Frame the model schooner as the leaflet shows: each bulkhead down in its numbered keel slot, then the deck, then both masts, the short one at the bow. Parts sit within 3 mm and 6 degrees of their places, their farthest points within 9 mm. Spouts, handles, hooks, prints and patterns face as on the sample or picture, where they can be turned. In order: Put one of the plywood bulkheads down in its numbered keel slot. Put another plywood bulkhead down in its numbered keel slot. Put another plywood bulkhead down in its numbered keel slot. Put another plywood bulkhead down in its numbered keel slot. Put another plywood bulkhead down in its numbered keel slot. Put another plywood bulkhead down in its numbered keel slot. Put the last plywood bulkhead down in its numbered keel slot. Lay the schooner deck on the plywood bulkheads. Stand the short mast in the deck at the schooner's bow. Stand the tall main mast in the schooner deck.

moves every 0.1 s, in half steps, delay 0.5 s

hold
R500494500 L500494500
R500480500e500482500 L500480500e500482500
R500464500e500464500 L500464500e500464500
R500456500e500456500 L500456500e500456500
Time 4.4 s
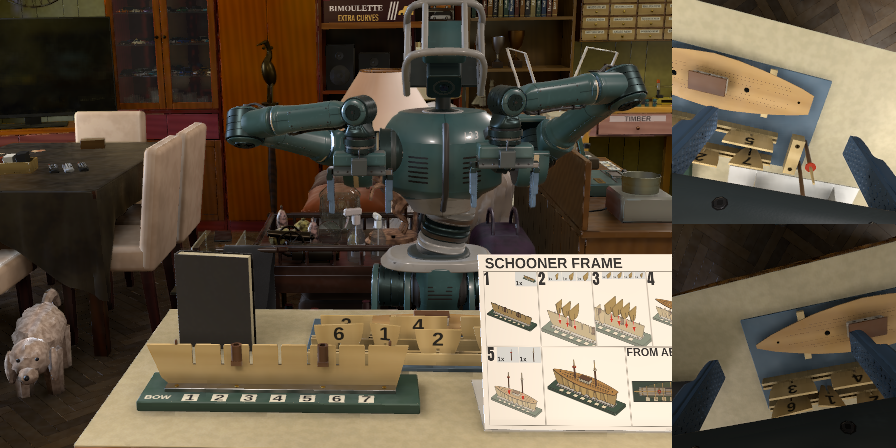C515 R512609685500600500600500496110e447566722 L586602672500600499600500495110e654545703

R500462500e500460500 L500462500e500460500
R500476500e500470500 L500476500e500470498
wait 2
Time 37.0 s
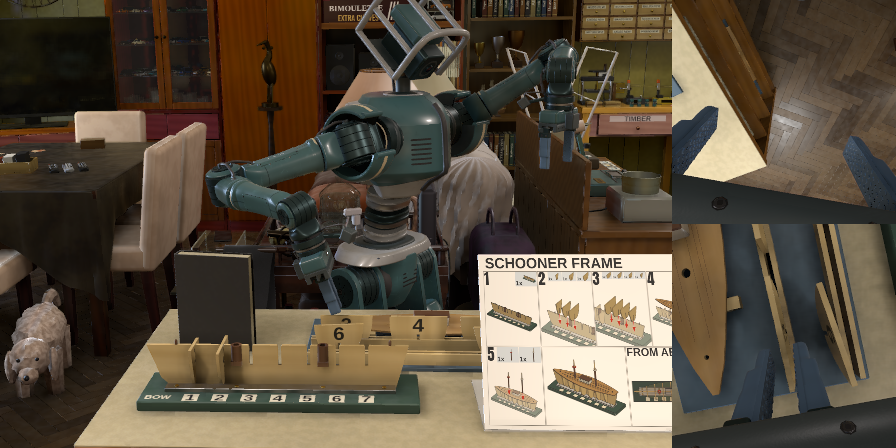C515 R498650639533594498493500400018e438597703 L629592736500600500564500577110e646535809

R502500500500498500482
hold
R500500500500500500500
hold
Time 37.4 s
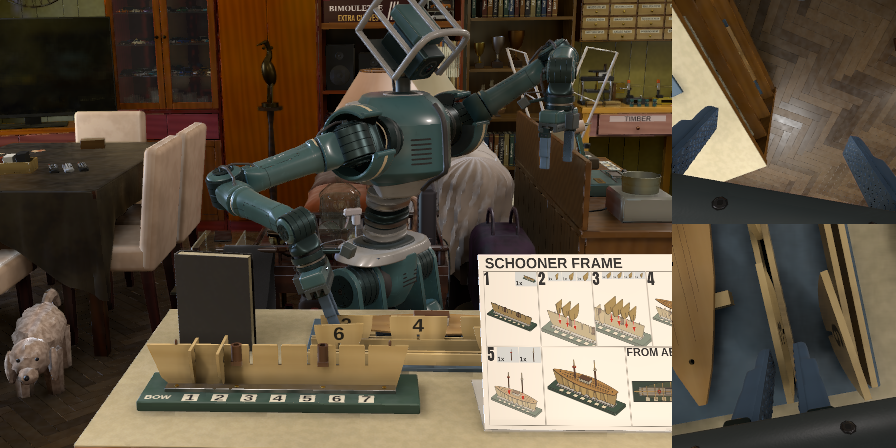C515 R498656639533594497493500400018e438597703 L629592736500600500564500577110e646535809

hold
hold
hold
hold
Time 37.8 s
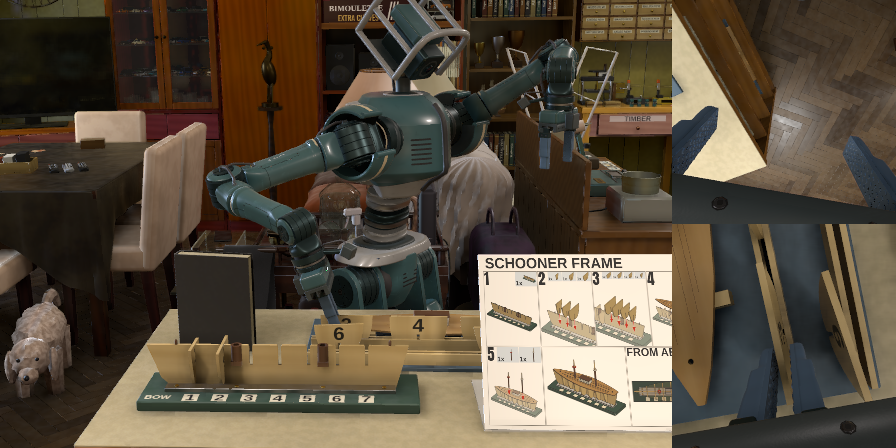C515 R498656639533594498494500400005e438597703 L629592736500600500564500577110e646535809

R500480500
R500458500e500502502
R500432500e500500500
R500414500e499492498
R498412500500502500500e500488494
R495424497500504500500e502492490
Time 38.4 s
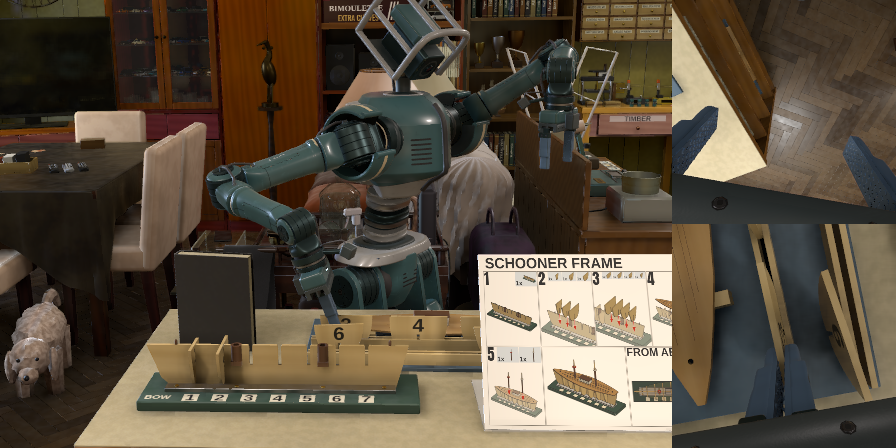C515 R498654639533594498494500400004e438596703 L629592735500600500564500577110e646535809

R492448490500510500500
R487470480500518500500
R480486472500526500500
R474494464500532500500
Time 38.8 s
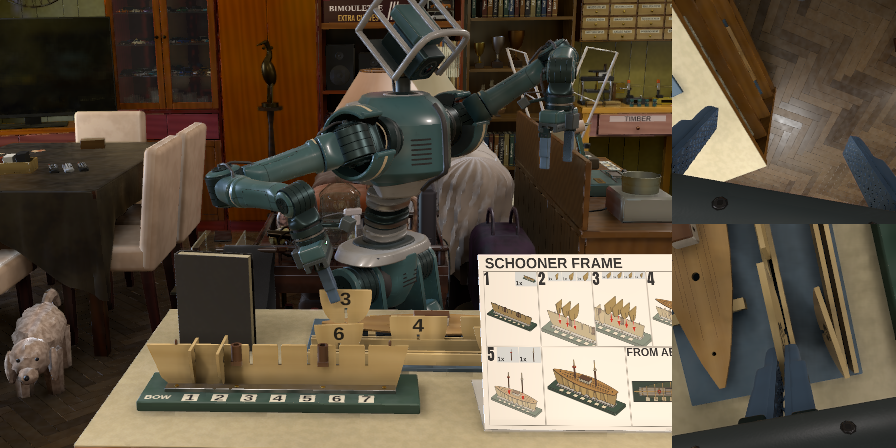C515 R498638639533594497493499400004e438595703 L629592736500600500564500577110e646535809

R473496462500536500500e500502500
R473496462500536500500e503504495
R473496462500536500500
R471496462500536500500
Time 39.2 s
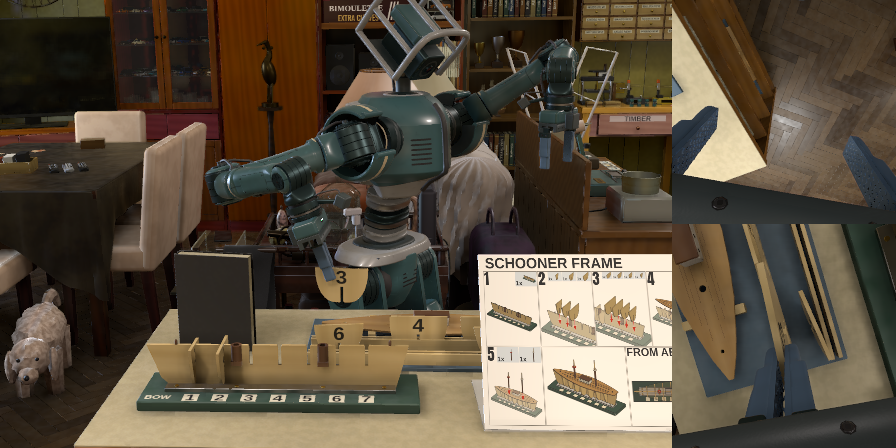C515 R495630635533594493481499402004e438594702 L629592736500600500564500577110e646535809

R470496463500536500500
R470494463500536500500
R470494463500536502500e504500491
R470496463498536501500
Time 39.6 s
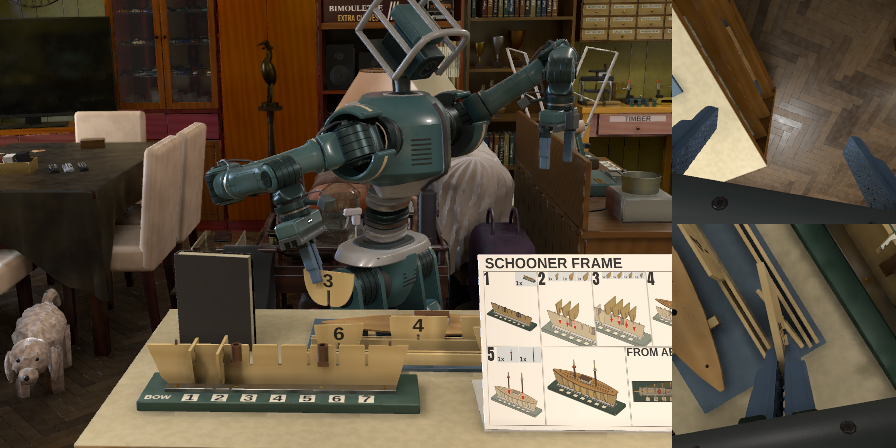C515 R489629627530594485455500411004e438594701 L629592736500600500564500577110e646535809

R470496463498536500500
R470496463500538500500
R470496463500536500500
R470496463500536502500e509498480
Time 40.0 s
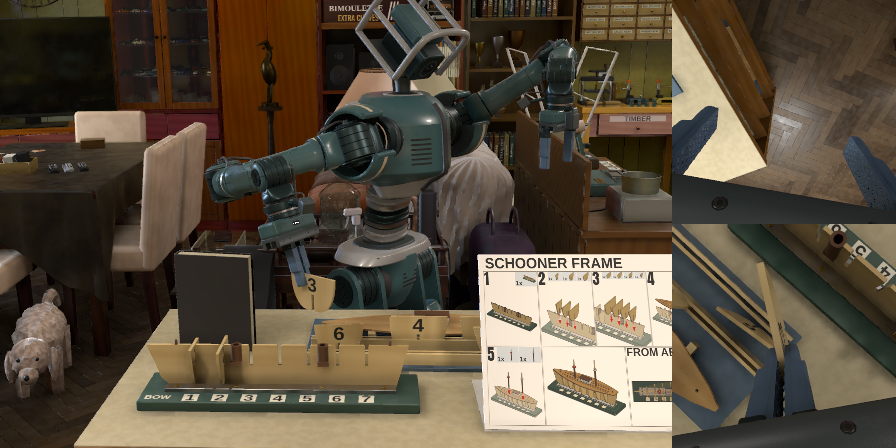C515 R482627619525594477433500426004e439593699 L629592736500600499564500577110e646535809

R470494463500536500500e509496482
R470494463500536500500e509492482
R468496463500536502500
R470496465500536502500
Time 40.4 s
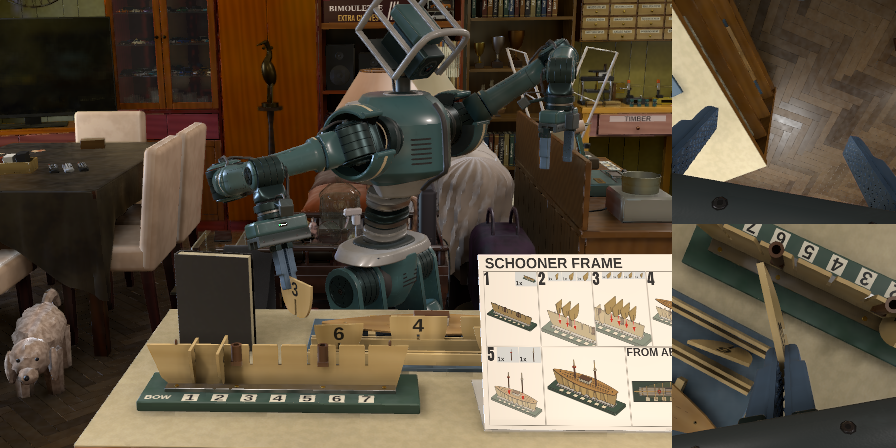C515 R476627611518594471415499447004e439591696 L629592736500600500564500577110e646535809

R470496465500536500500
R472498466500536500500
R474506471500530502500
R481514479500524502500
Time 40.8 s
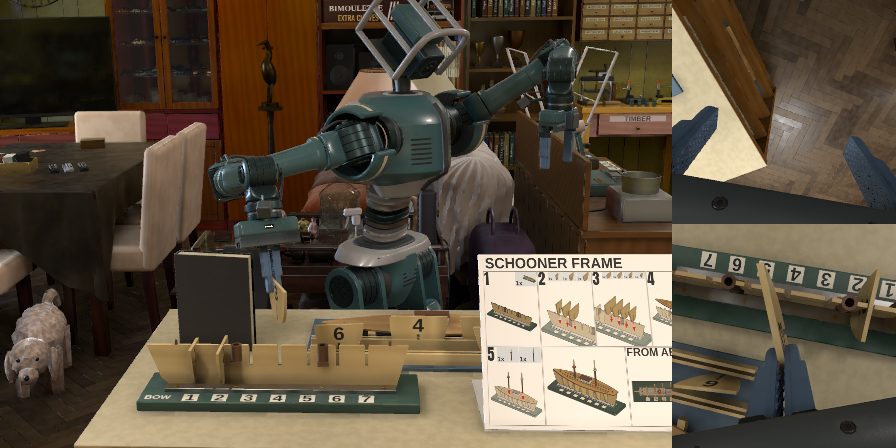C515 R469626603509594467404499471004e441590692 L629592736500600499564500577110e646535809

R487520486500516500500
R494524492498508500500e503510497
R497516497e500508500
hold
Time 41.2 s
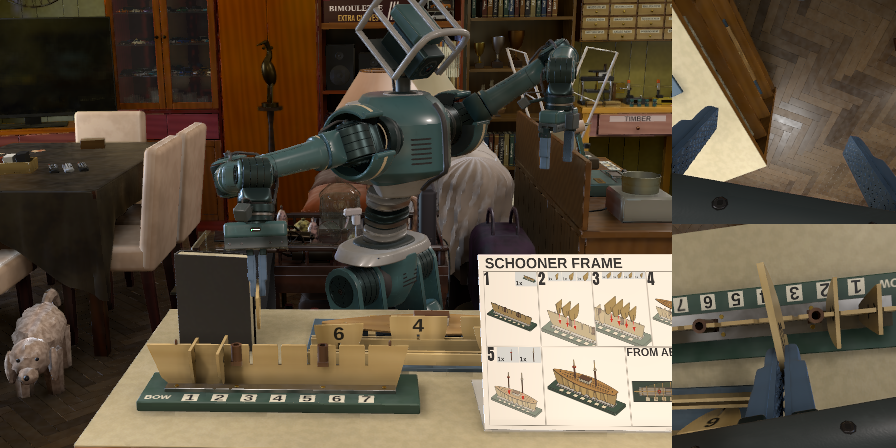C515 R463626596500594466400499496004e444587687 L629592736500600500564500577110e646535809

hold
hold
R500510500
R499520498
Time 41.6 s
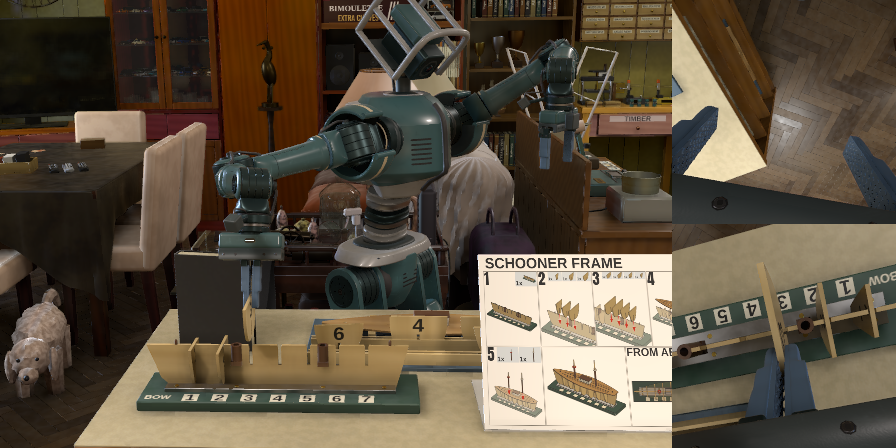C515 R461630594497594465400499504004e444588686 L629592735500600500564500577110e646535809

R499522498
R500520500
R500522500
R498530500
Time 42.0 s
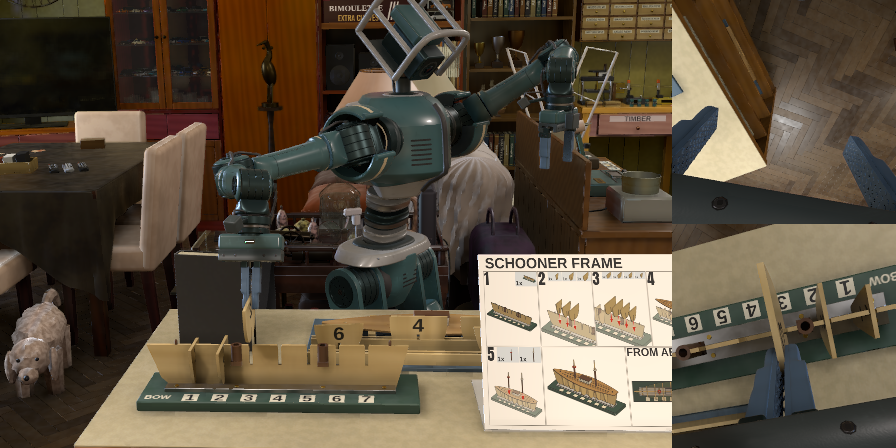C515 R461630594497594465400499504004e444587686 L629592736500600499564500577110e646535809

R498532500
R498530500
hold
R498510500
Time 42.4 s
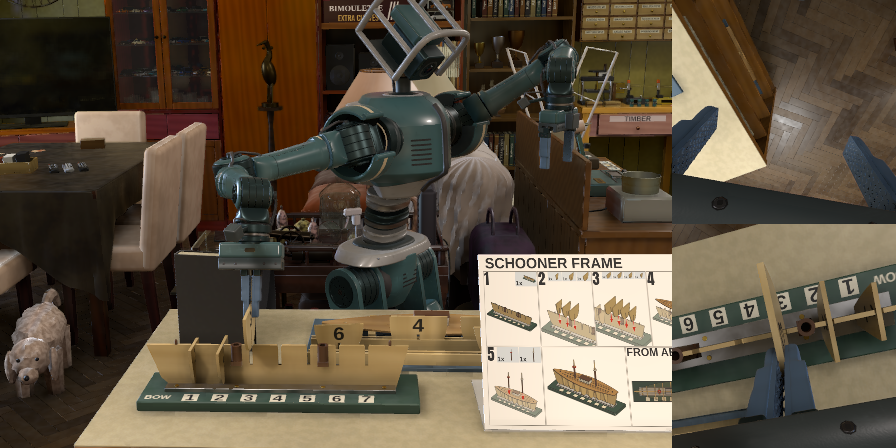C515 R461634594497593464400499504004e444587687 L629592736500600499564500577110e646535809

hold
hold
R498514500502502500500
R498524500504502501500
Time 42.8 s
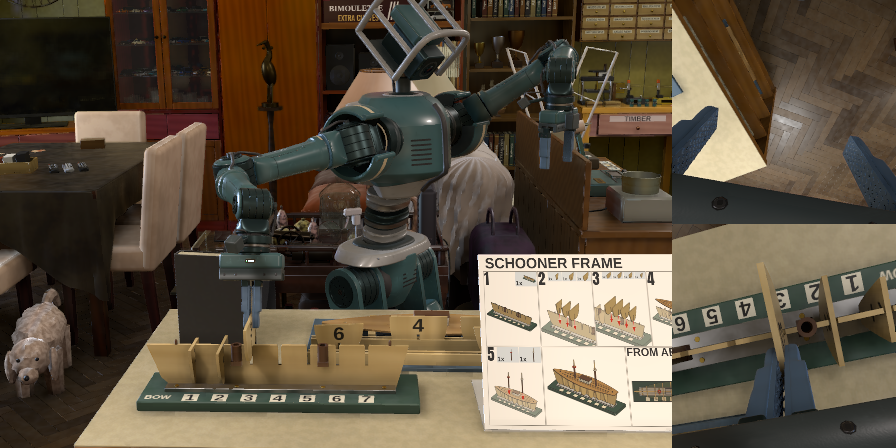C515 R461639594497594465400499504004e444588687 L629592736500600499564500577110e646535809

R499532498e505506495
R500536500
R498536500
R498538500
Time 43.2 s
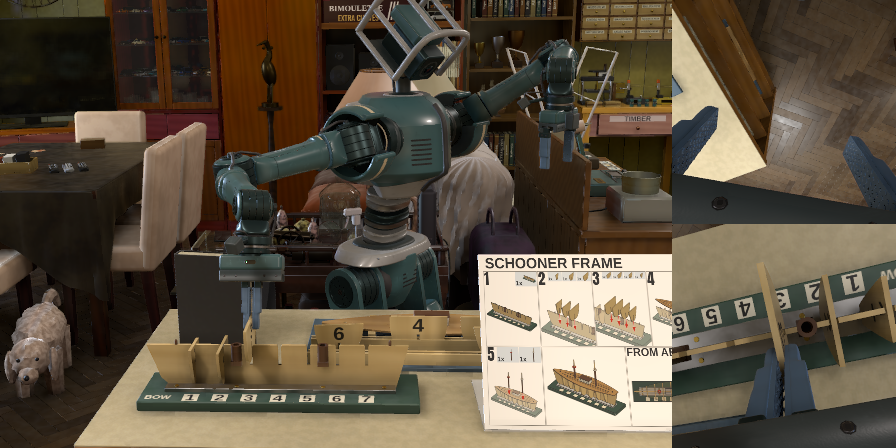C515 R461640594497594465400499504004e444588687 L629592736500600499564500577110e646535809

R498536500
R498530500
R498520500
R498512500
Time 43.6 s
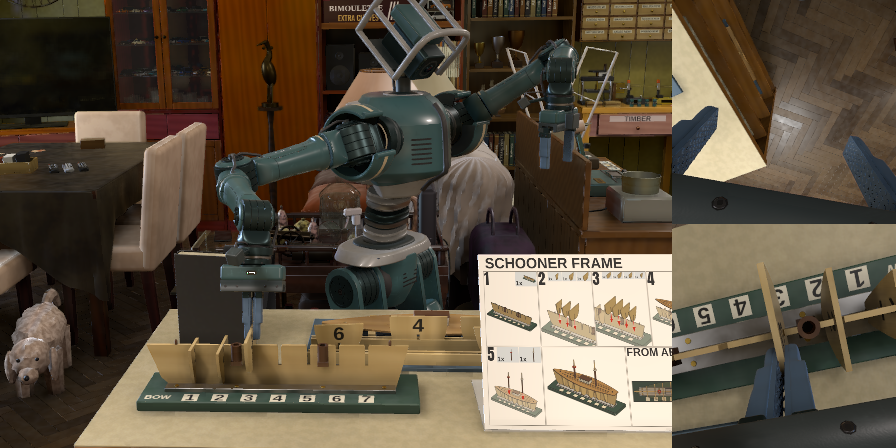C515 R461645594497594466400498505004e445588686 L629592736500600499564500577110e646535809

hold
hold
R498506500
R500502500500500500500
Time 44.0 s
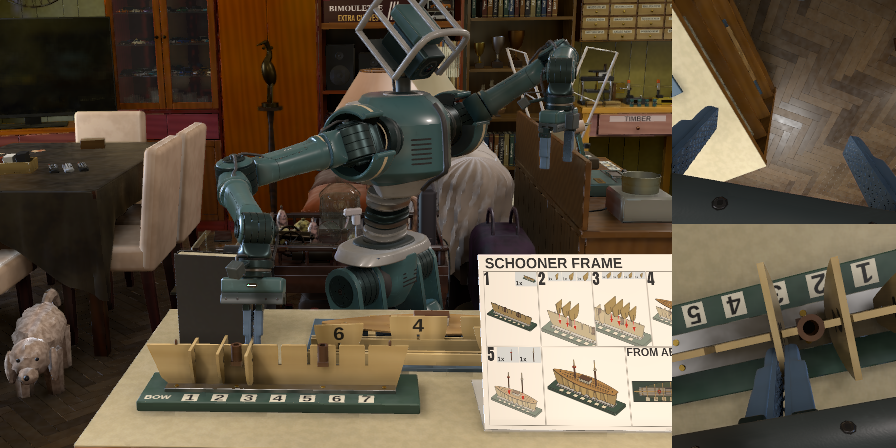C515 R461650594497594466400498504004e445588686 L629592736500600499564500577110e646535809

hold
R500500500500500500511
hold
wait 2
R500500500
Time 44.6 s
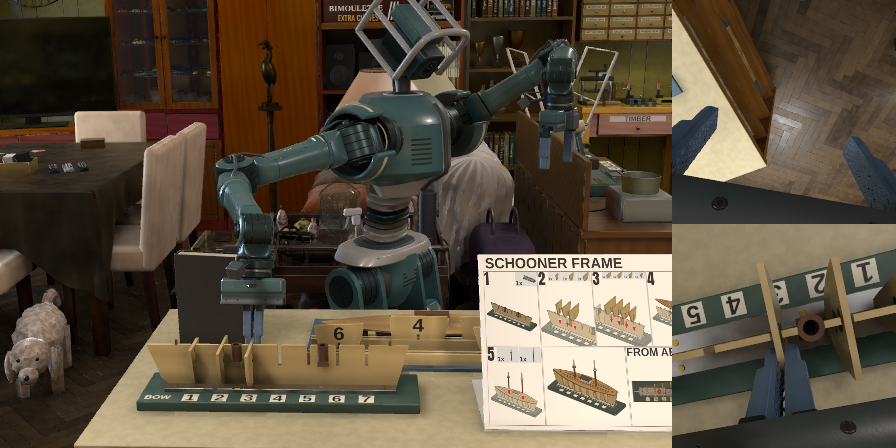C515 R461650594497594465400498505004e445588686 L629592736500600500564500577110e646535809

hold
hold
R500482500
R500460500
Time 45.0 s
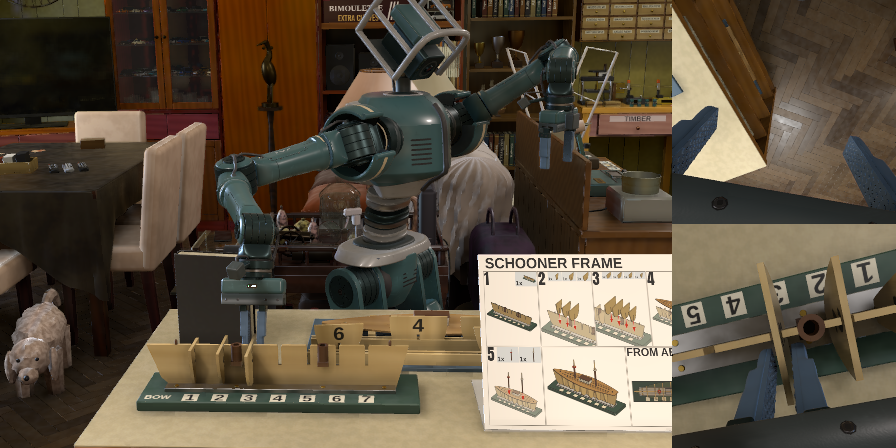C515 R461650594497594466400498505015e445588686 L629592736500600500564500577110e646535809

R501442502500498500500e497502505
R507438504500496500503e497502505
R516454508500490500500e497500503
R529474516500484500500e497504505
R542490521500476500500
R553500528500468500500
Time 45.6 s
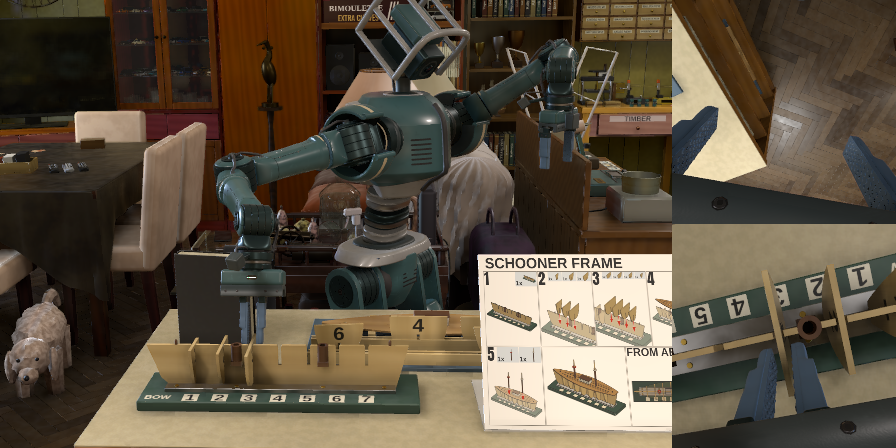C515 R461643594497594465400498504015e444588687 L629592736500600500564500577110e646535809

R558502531500464500500
R561502534500464498500
R561502534500464498500e496508509
R561502534500464498500e499508504
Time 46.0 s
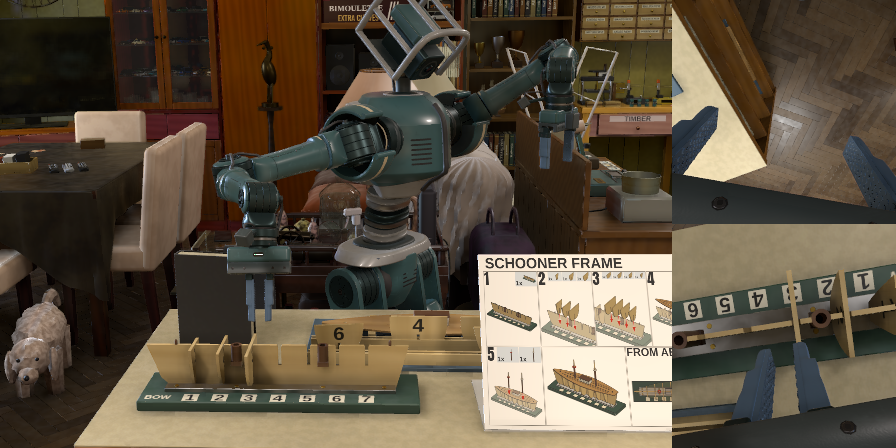C515 R467636597501594465400498492018e443589688 L629592736500600500564500577110e646535809

R562502532500464500500e500504502
R562502532500464500500e500498498
R561502534500464498500e503500495
R563502535500464498500e503500495
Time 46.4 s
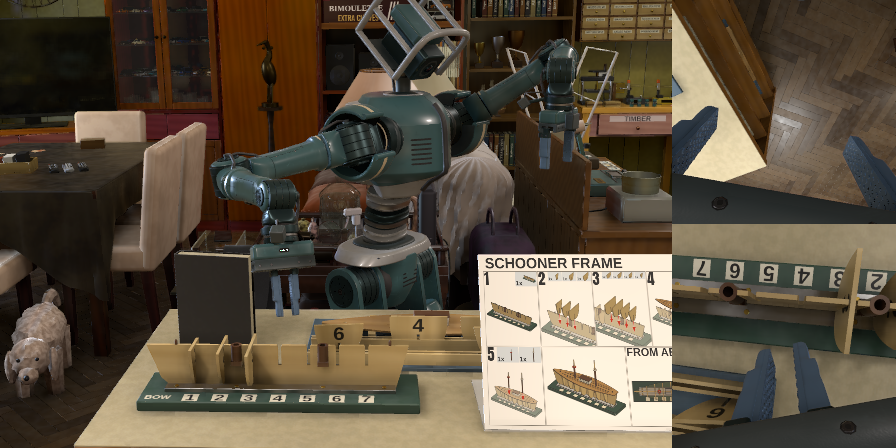C515 R480636604510594467406499466018e442589691 L629592736500600500564500577110e646535809

R563502535500462500500e504498493
R559502534500464500500e507496487
R559502536502464500500e507496487
R559502536502464500500
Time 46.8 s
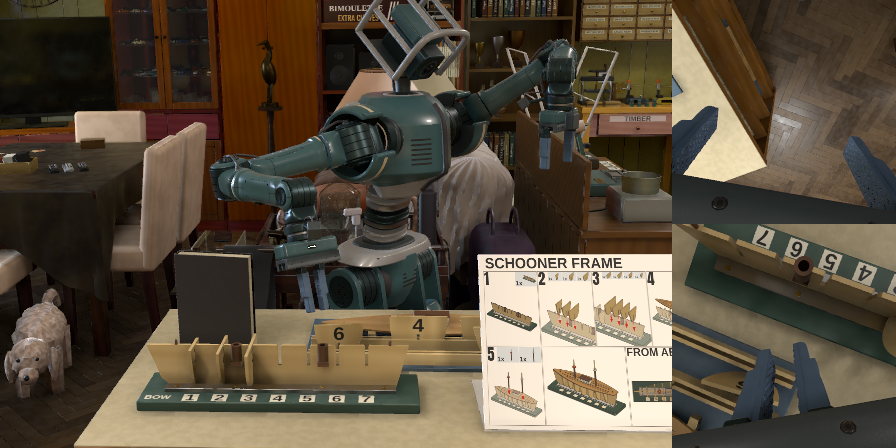C515 R494637611519594471418499443018e442590691 L629592736500600500564500577110e646535809

R561500534500464498500
R561502536500464498500
R559502536500464500500
R559502536500464500500
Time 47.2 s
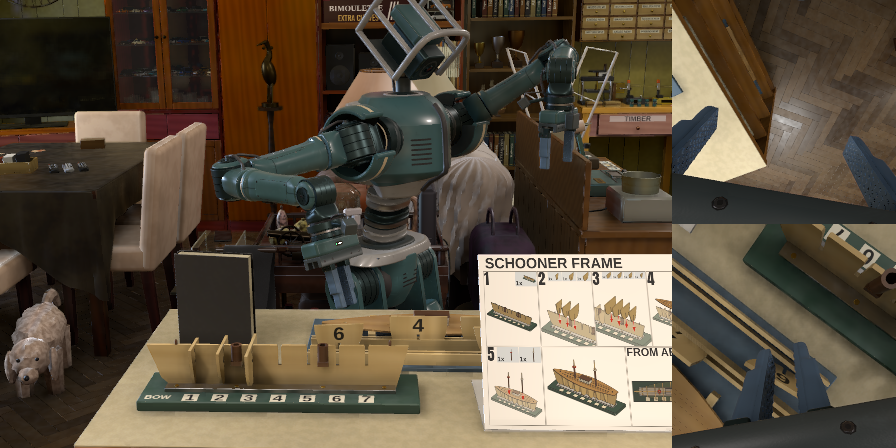C515 R507637619526594478437499423018e443589688 L629592736500600500564500577110e646535809

R561502536500464498500e521494472
R558502533500464498500
R552506530500468500500
R543514525500474500500
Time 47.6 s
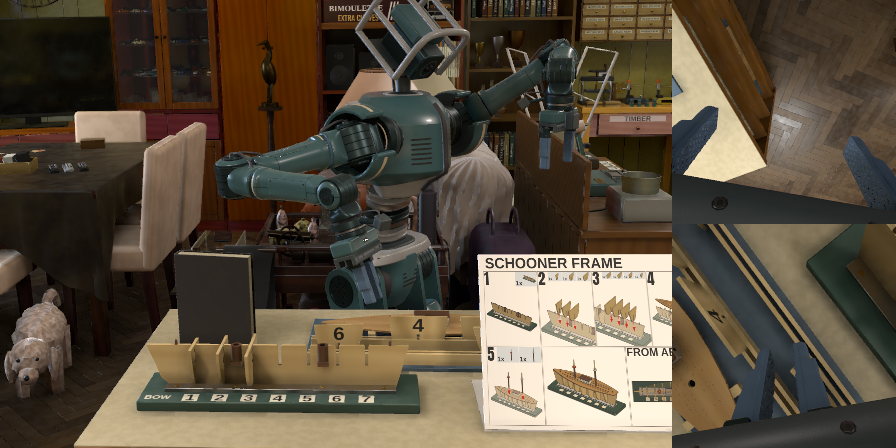C515 R520638626531594486460499408018e446587684 L629592736500600500564500577110e646535809

R529520518500482500500
R514524510500490500500
R505516503
hold
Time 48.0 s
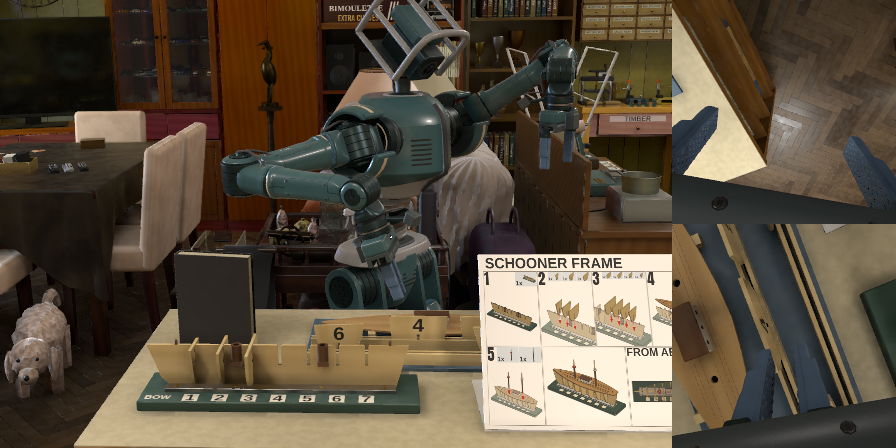C515 R532638633534594494485500401018e451584678 L629592736500600500564500577110e646535809

hold
R495516503
R490532506
R491546504
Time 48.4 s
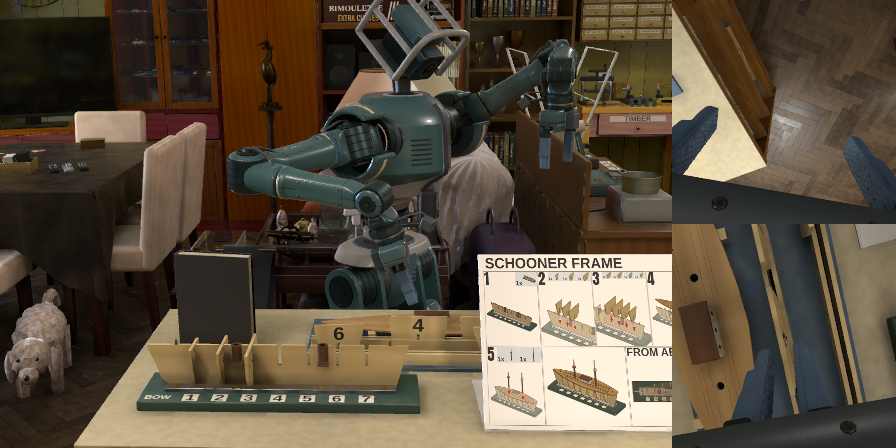C515 R537643636534594498494500400018e453583675 L629592735500600500564500577110e646535809

R495548503
R498542501
R500532500
R500518498
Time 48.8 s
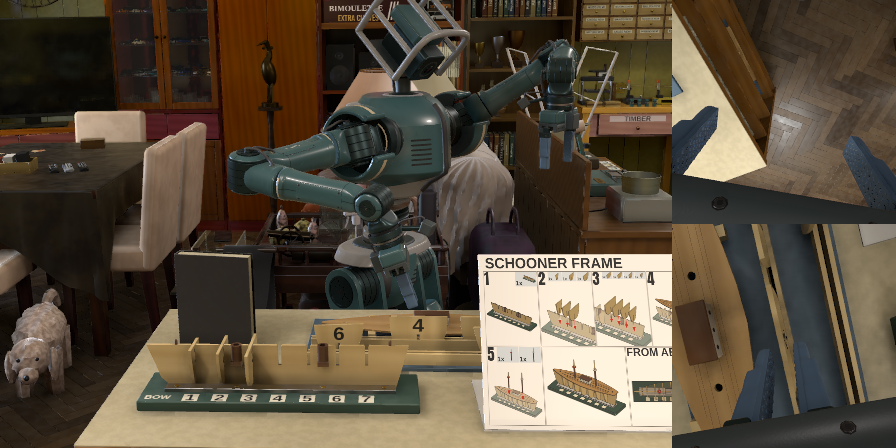C515 R536646637534594498494500400018e452583676 L629592736500600500564500577110e646535809

hold
hold
R500500500498498500482
hold
